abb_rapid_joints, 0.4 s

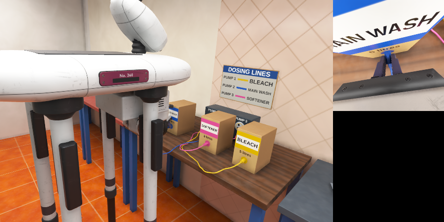R joints -97 91 97 100 92 50 -2, 710 383 64, 55 0 -83, -1 -100 -1, 16. Torso joints 674. Base. Camera -277 -638 624, 65 70 -30, 74 -67 5
MoveAbsJ [-97.5,90.6,96.8,99.7,92.3,49.8,-2.4], vmax, fine, tool0;
g_MoveTo 16.4;
Set_torso [673.6];
Set_base [0.0,0.0,0.0];

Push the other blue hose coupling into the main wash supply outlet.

MoveAbsJ [-97.6,90.5,96.8,99.8,92.4,49.6,-2.3], vmax, fine, tool0;
g_MoveTo 34.4;
Set_base [-0.3,-0.1,0.0];
